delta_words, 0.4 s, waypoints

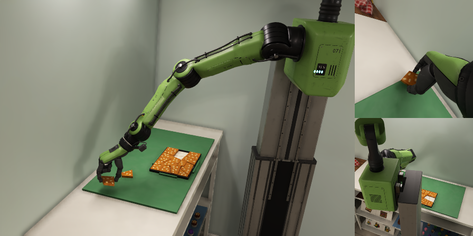R -216 702 1129, -7 99 -8, -95 -10 -31, 26, tips 14 17 124, 15 73 125, 6 44 68, -10 41 60. Base. Camera 1618, 3 36 93, 100 -7 0

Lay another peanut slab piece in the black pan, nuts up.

R right 51 up 3 away 91 tipaway 4 ccw 22 tipright 12 close 15t500505499i500496499m500500500r500500500 B500500500
